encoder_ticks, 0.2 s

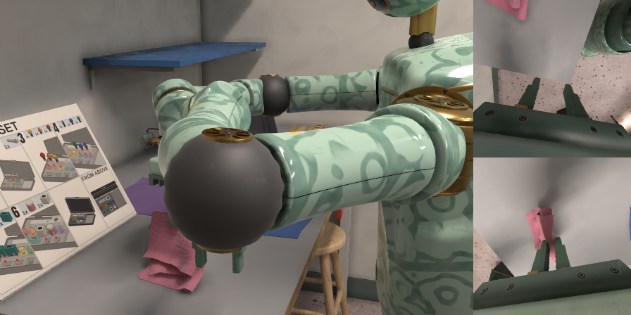R joints 98 1 -84 78 -133 112 -131, 517 60 106, 1 4 -100, -17 -98 -4, 12. L joints 112 65 -94 139 130 -109 19, 369 243 131, 0 0 -100, -100 1 0, 45. Torso joints 221. Base. Camera 135 863 469, 30 -91 -27, -95 -31 -1
3169,2065,1092,2932,534,3327,554,12,3317,2783,980,3627,3529,806,2263,45,221,0,0,2048

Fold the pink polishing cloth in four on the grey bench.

3189,2087,1102,2972,530,3371,651,6,3317,2783,980,3628,3529,806,2263,45,221,0,0,2048
